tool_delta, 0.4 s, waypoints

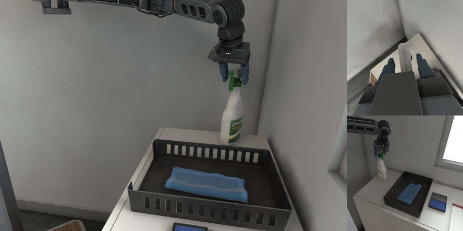R 209 174 812, 26 91 33, 80 -1 -60, 60. Camera 410, 1 36 93, 100 -2 0

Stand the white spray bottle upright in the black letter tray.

R503500515500500500500
